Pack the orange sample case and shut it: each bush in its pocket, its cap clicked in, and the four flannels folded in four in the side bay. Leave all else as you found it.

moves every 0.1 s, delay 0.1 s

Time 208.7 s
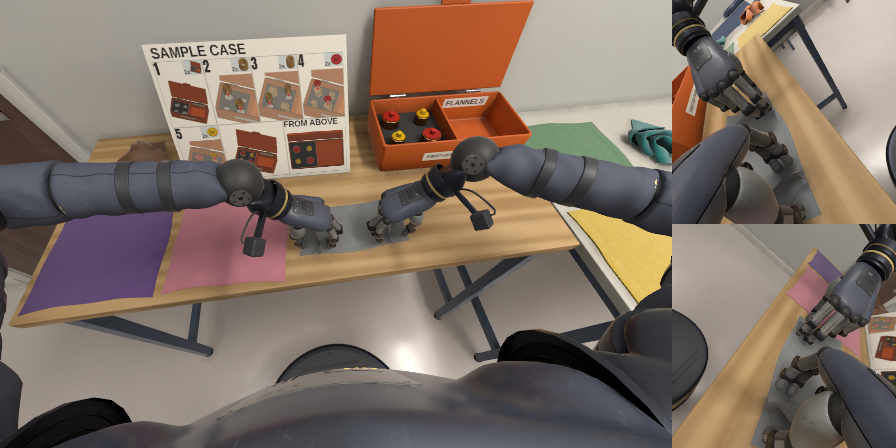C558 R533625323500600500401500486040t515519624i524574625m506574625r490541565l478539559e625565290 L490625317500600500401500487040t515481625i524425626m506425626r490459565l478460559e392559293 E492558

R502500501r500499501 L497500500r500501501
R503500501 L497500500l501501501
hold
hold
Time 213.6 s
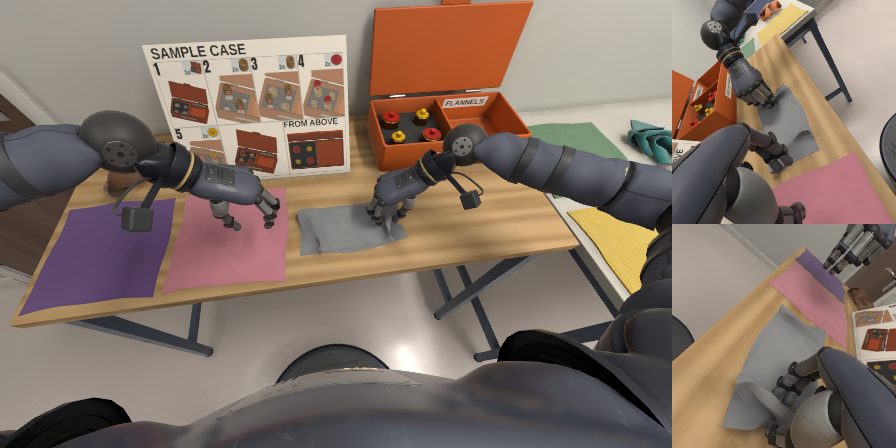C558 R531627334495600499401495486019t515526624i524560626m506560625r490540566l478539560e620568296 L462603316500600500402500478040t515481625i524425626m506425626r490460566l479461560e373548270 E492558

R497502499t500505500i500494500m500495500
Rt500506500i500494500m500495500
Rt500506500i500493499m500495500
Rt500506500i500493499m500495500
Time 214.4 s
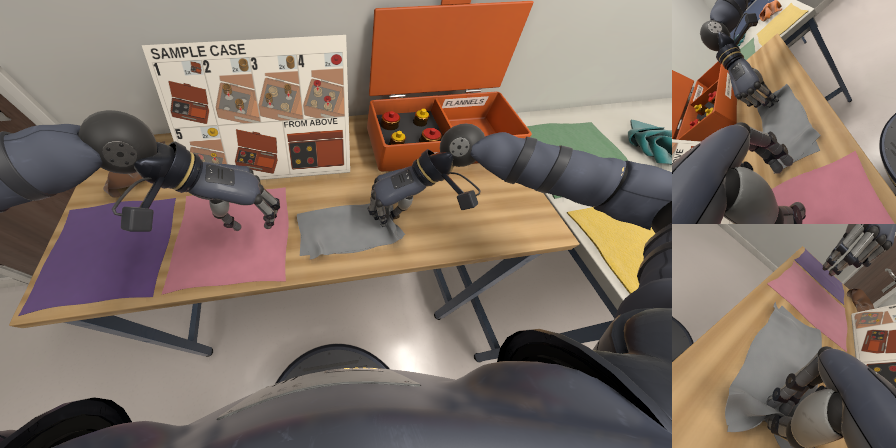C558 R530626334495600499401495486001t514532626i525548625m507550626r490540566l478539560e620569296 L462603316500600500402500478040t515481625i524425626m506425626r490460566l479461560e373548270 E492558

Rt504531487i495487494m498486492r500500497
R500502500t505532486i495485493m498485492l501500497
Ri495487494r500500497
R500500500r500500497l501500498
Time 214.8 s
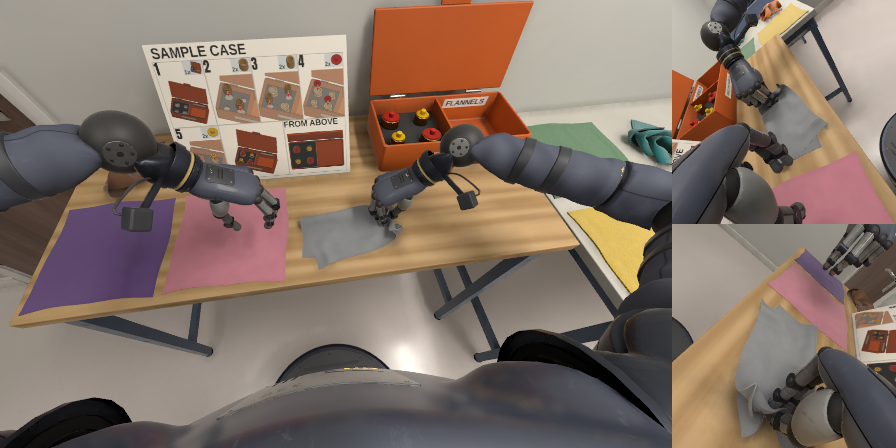C558 R530627333495600499401495486000t513536624i523547625m506548625r490540563l479540557e619569296 L462603316500600500402500478040t515481625i524425626m506425626r490460566l479461560e373548270 E492558

R500496500500500499500l501500498
R500492500501500497500r500500497l500500498e500493503
R499489500501500497500l500500498e499490505
R499487500500500497500r500501497l500500498e499493504
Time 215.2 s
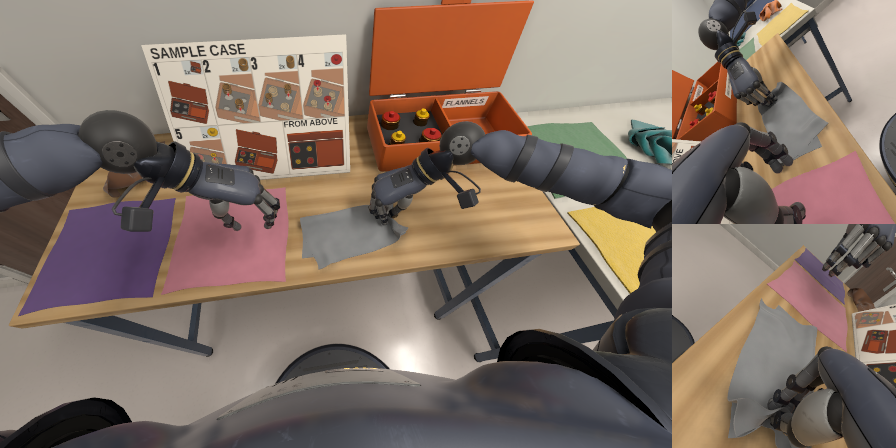C558 R530625333498600500401498486000t513536625i523547625m506548625r490540560l479540555e619566297 L462602316500600500402500478040t515481625i524425626m506425626r490460566l479461560e373547269 E492558

R499485500500501498500l500501498e500494502
R500482500l500501498
R500479500r499501498
R500477501500501500500l500501499
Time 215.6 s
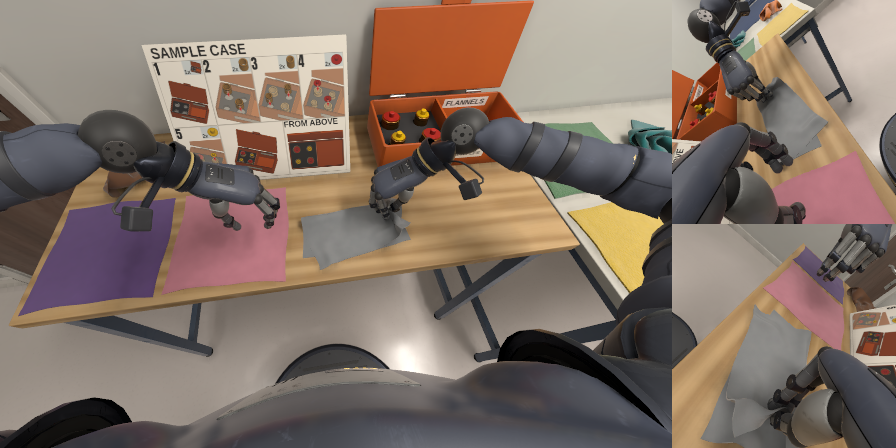C558 R530618333500600500401500487000t513536625i523547625m506548625r491541558l479541552e620564297 L462603316500600500402500478040t515481625i524425626m506425626r490460566l479461560e373548270 E492558

R499477501r499501499l500501499
R499478501500502500500r500502499
R499481500
R500484500
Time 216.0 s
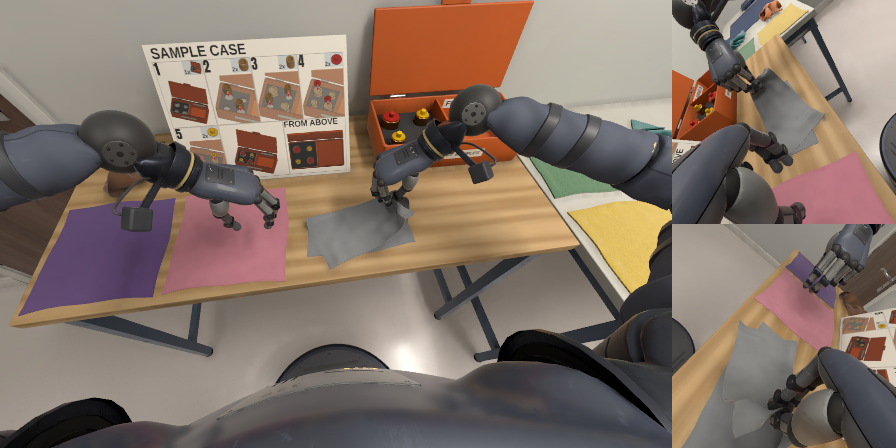C558 R529608334500600500401500489000t513536625i523547625m506548625r490542556l478542551e620561298 L462603316500600500402500478040t515481625i524425626m506425626r490460566l479461560e373548270 E492558

R500491500
hold
hold
R500500500
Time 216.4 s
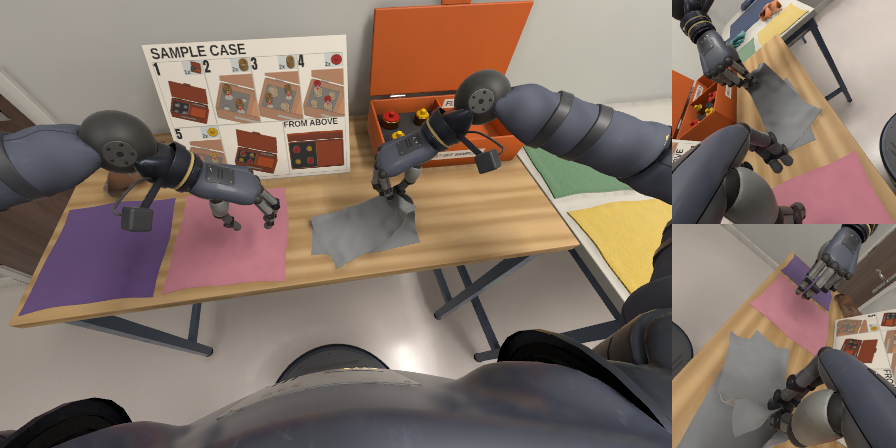C558 R529605334500600500401500489000t513537625i523547625m506548625r490543556l478542551e620560298 L462603316500600500402500478040t515481625i524425626m506425626r490460566l479461560e373548270 E492558

R501501499500501500500
R503506496500503500500
R505512492500505500500
R507516489500507500500
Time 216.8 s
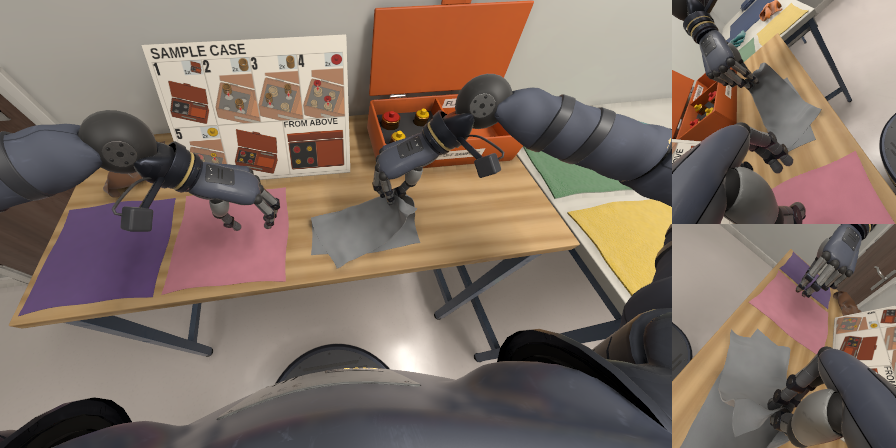C558 R530607332500600500400500493000t513537624i523547625m506548625r490543556l478542551e622560296 L462603316500600500402500478040t515481625i524425626m506425626r490460566l479461560e373548270 E492558

R508518489500508500500
R507518489500508500500
R506518490500507501500
R505516491500506501500
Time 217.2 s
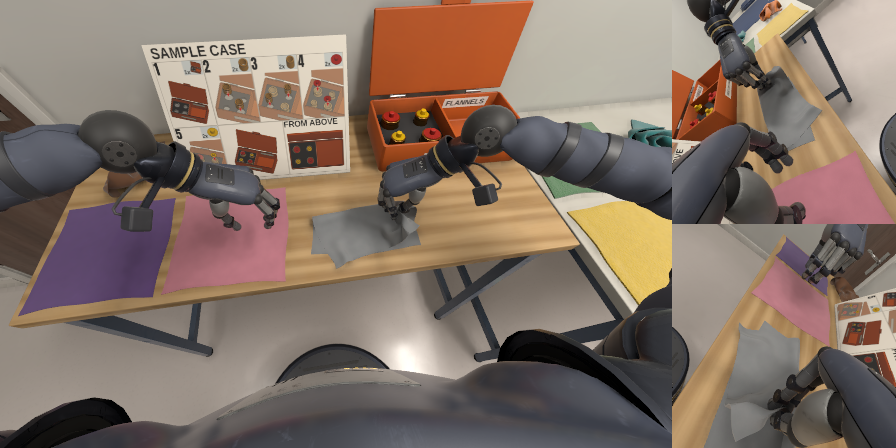C558 R533615328500600500400500505000t513537624i523547625m506548625r490543556l478542551e626561290 L462603316500600500402500478040t515481625i524425626m506425626r490460566l479461560e373548270 E492558

R504514493500504501500
R502512494500503501500
R502512495500503502500
R502513494500503502500
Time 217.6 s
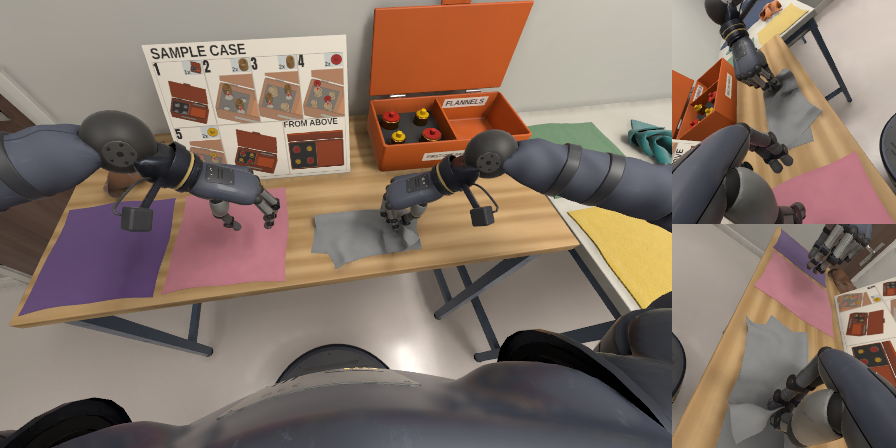C558 R534621325498600500401498510000t513537624i523547625m506548625r490543556l478542551e628562286 L462603316500600500402500478040t515481625i524425626m506425626r490460566l479461560e373548270 E492558

R502513494501502502500
R502512494500502502500
R502511496500502502500
R501507498
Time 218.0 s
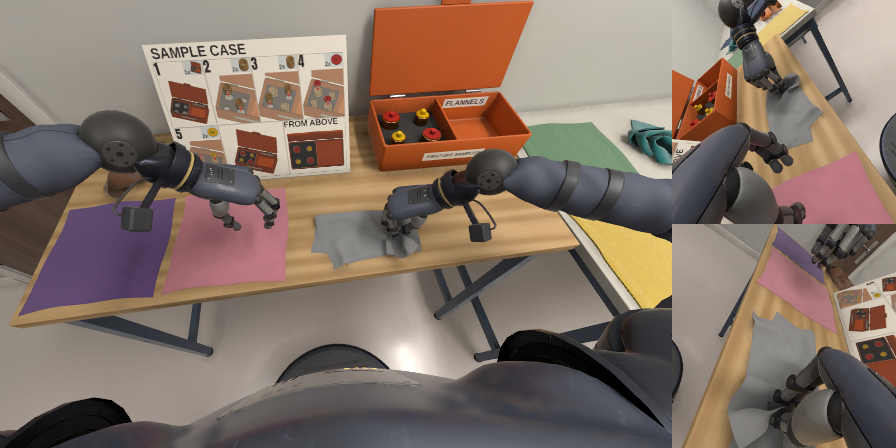C558 R535626323495600500401495513000t513537624i523547625m506548625r490543556l478542551e629563283 L462603316500600500402500478040t515481625i524425626m506425626r490460566l479461560e373548270 E492558

hold
hold
R501500500t505529487m499487492
R503501500t504517493i499498498m500498496r500499502l500499501
R503501499t502495499i502518503m501517500r500499504l501498505
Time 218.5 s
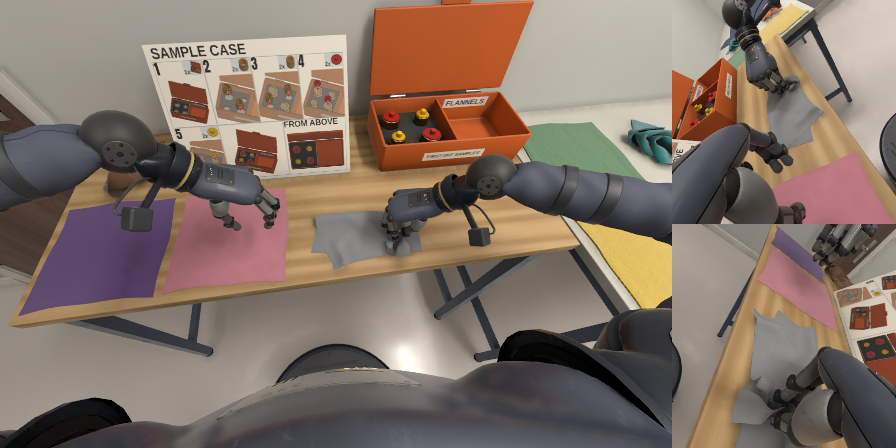C558 R535626323494600501401494514000t513537624i523547625m506548625r490543556l478542551e629563283 L462603316500600500402500478040t515481625i524425626m506425626r490460566l479461560e373548270 E492558

R503500499t502481500i501524501m500524500r500498508l500499505
R503500500t501476501i501525500m500523500r500499505l500499504
R503500500t500482501i498523497m500517500
R503500500i499511499m500508500r500500502l500500502
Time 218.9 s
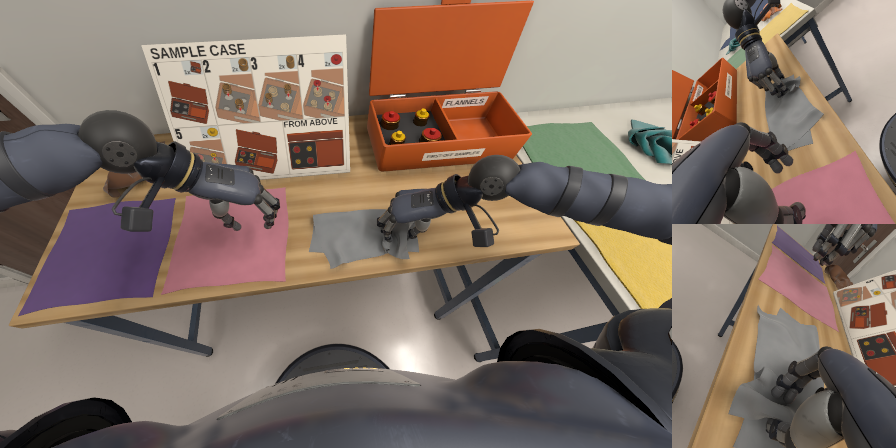C558 R537627323494600501401494514035t515521624i524571626m506572625r490541563l478540556e630563282 L462603316500600500402500478040t515481625i524425626m506425626r490460566l479461560e373548270 E492558

R503500499t500495500i499503500
R504500499r500500502
Rr500500502l501500501
R503500500
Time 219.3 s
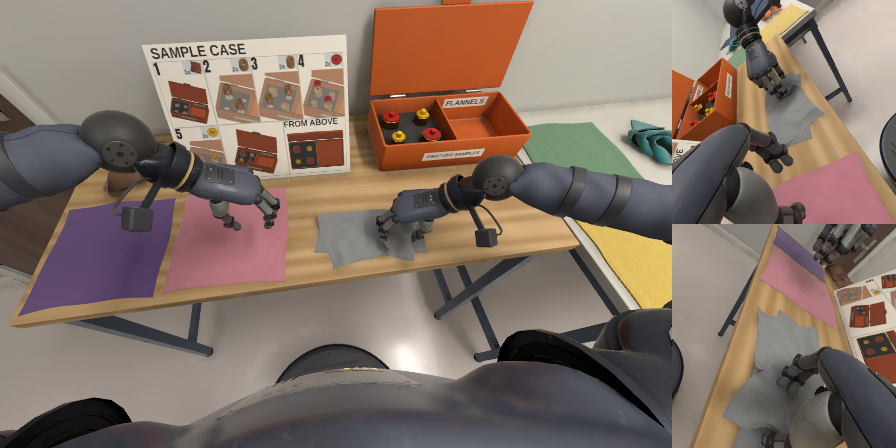C558 R538626322495600501401495514047t515516624i523578625m506577625r490541565l478540558e631562281 L462603316500600500402500478040t515481625i524425626m506425626r490460566l479461560e373548270 E492558

R503501500
R503501500t500505500i500498500m500498500l500499501
R503500499t500512499i500495500m500495499r500500498l500500499
Rt501518497i500492499m500492498r500500497l500500497
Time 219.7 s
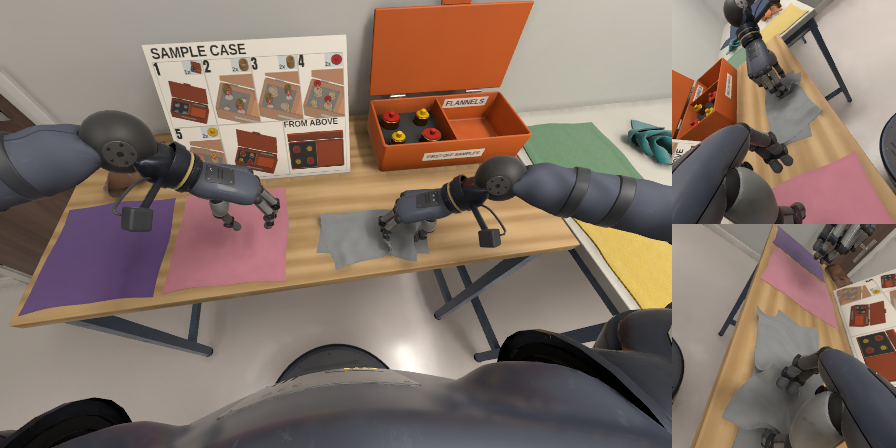C558 R539627322495600501401495514044t515517624i523577625m506576625r490541566l479539559e631562280 L462603316500600500402500478040t515481625i524425626m506425626r490460566l479461560e373548270 E492558

R501500500t501514498l501501497
Rt500506499i500496500m500496500r500500497l501501498
Rt500498501r500500497l501501498
Rt499496501m500499501l500500498
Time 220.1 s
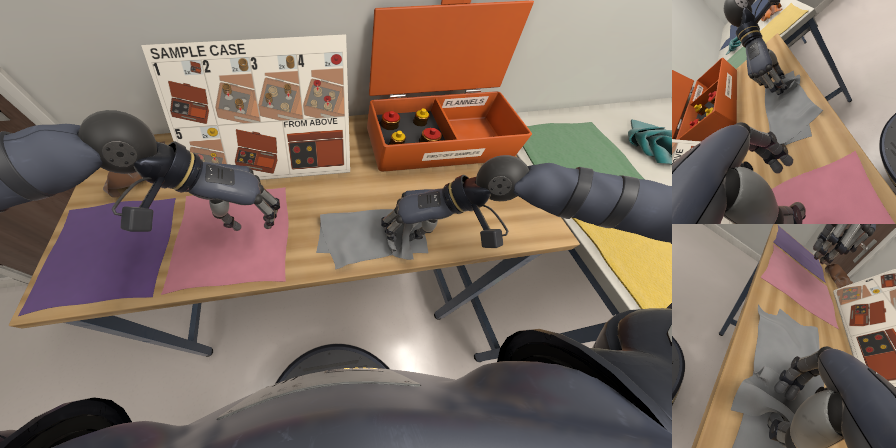C558 R540627322494600501401494514022t516532622i523569625m506569624r490541562l479540556e631561280 L462603316500600500402500478040t515481625i524425626m506425626r490460566l479461560e373548270 E492558

Rr500500497l500500498
Rt500497501r500501499
R500496500m500500501r500501500l500500501
R500490500t500498501r500500502l500499502
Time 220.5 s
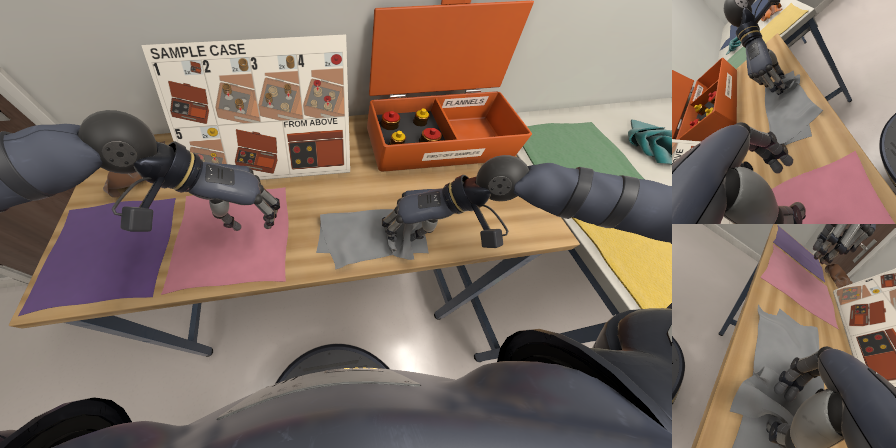C558 R540626322494600501401494514026t515528624i523569625m506569624r490541560l479541554e631561279 L462603316500600500402500478040t515481625i524425626m506425626r490460566l479461560e373548270 E492558

R500485500r500500503l500499503
R500484500t500491500i501506500m500507500r500499505l500499504
R501485503500496499500t500490500i501508500m500508500r500499505l500499504
R502487507500492499500r500499503
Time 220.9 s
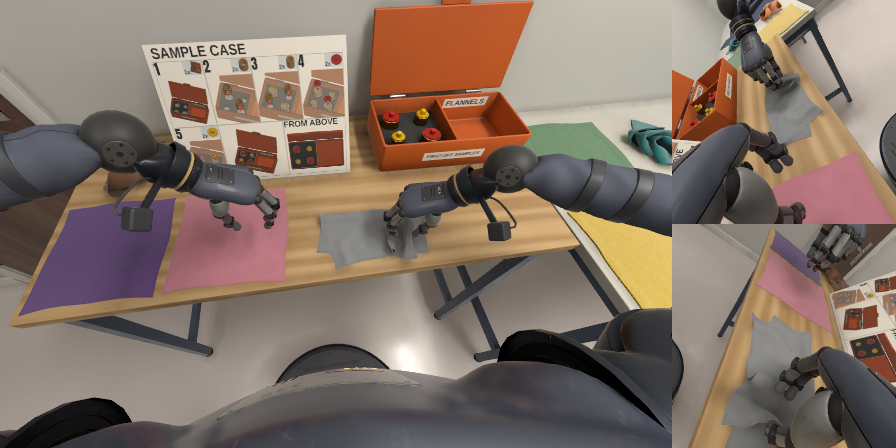C558 R540620323495600501401495512038t515521624i524574625m506574625r491540565l478539558e632560279 L462603316500600500402500478040t515481625i524425626m506425626r490460566l479461560e373548270 E492558

R503489511500488499500e495497512
R504490513500485499500
R505489514500484498500
R505489513500484498500
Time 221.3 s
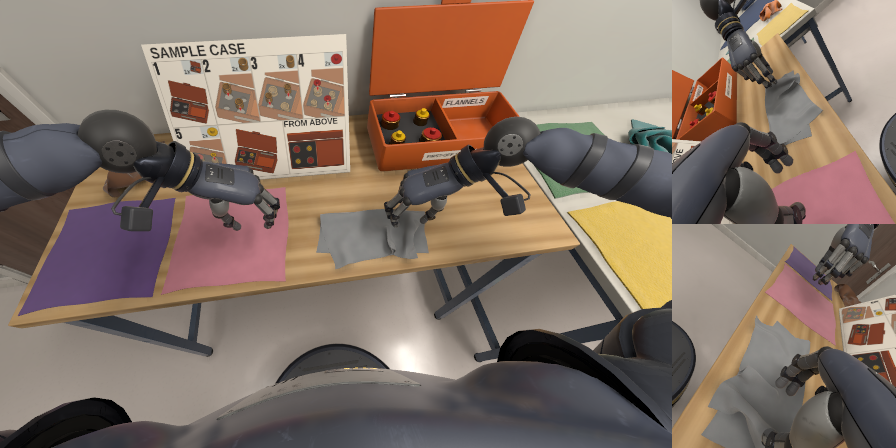C558 R542615328497600500400497491045t515517624i524577625m506577625r491540566l478539559e629559285 L462602316500600500402500478040t515481625i524425626m506425626r490460566l479461560e373547270 E492558

R505489514500484499500
R505490514500484499500
R504490513500484499500
R504490513500484498500
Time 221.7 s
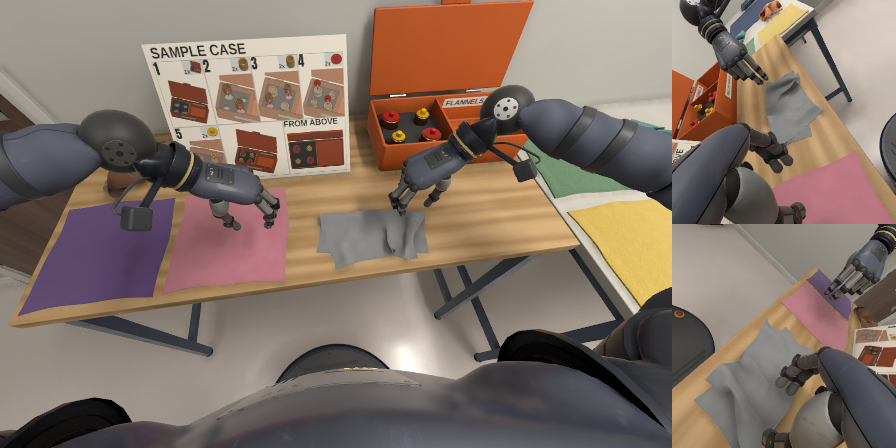C558 R544610333498600500405498468045t515517624i524577625m506577625r491540566l478539559e624560292 L462602316500600500402500478040t515481625i524425626m506425626r490460566l479461560e373547270 E492558

R504491511500486498500
R503493509501490499500
R502496505501494500500
R501498501
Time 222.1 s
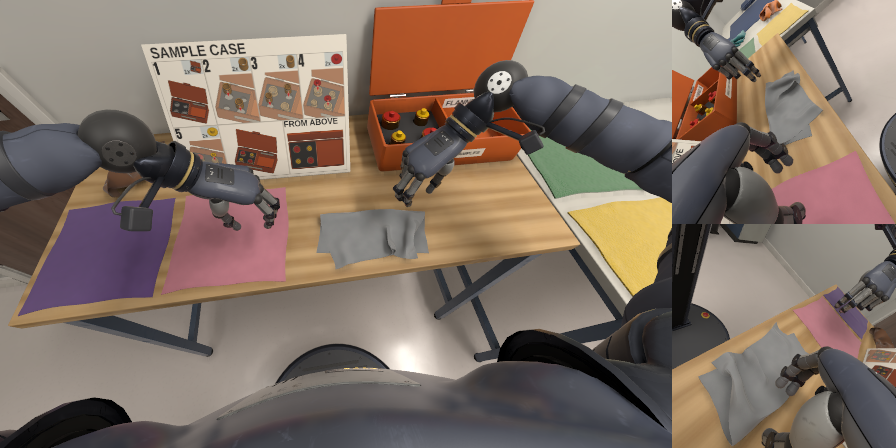C558 R545607337499600500411500453045t515517624i524577625m506577625r491540566l478539559e621560297 L462602316500600500402500478040t515481625i524425626m506425626r490460566l479461560e373547270 E492558

hold
hold
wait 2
R500501500
hold
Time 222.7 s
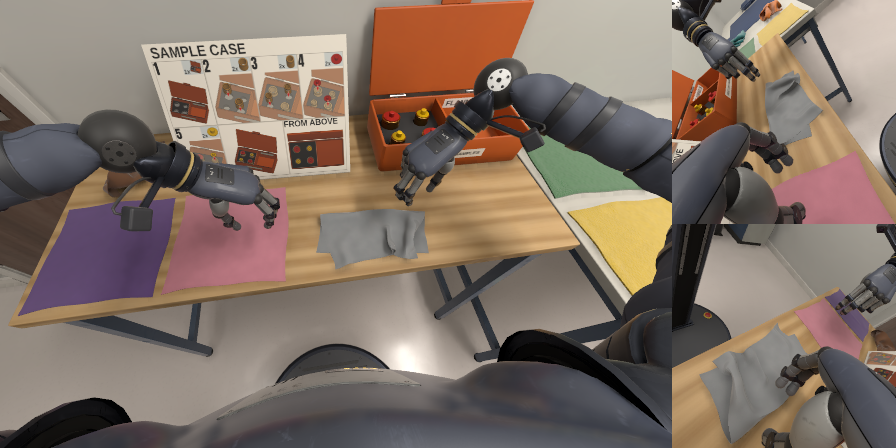C558 R545607337499600500412500453045t515517624i524577625m506577625r491540566l478539559e621560297 L462602316500600500402500478040t515481625i524425626m506425626r490460566l479461560e373547270 E492558

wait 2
R500501500
Re500497500 Le500497501
Re499493501 L500501500e500495500
Re499491500 Le500493501
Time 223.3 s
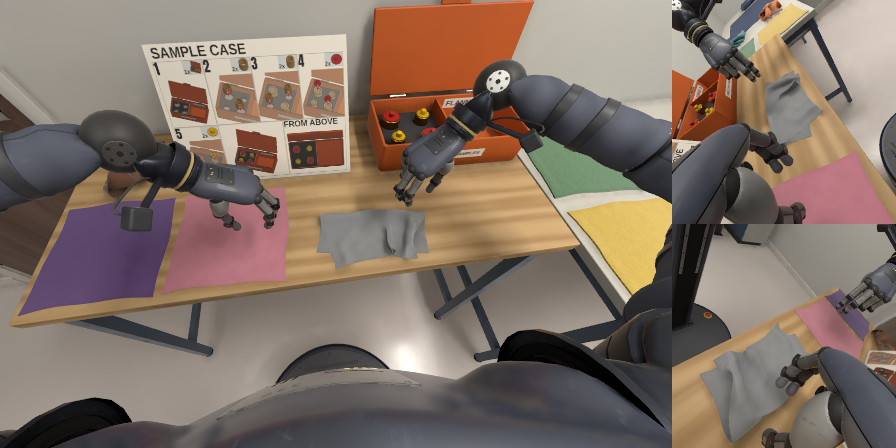C558 R545609337499600500412500453045t515517624i524577625m506577625r491540566l478539559e621560297 L462603316500600500402500478040t515481625i524425626m506425626r490460566l479461560e373547270 E492558

Re499490500 Le500492501
Re499488500 Le501490501
R500501500500500499500e499487500 Le501489501
Re498487500 Le501488501
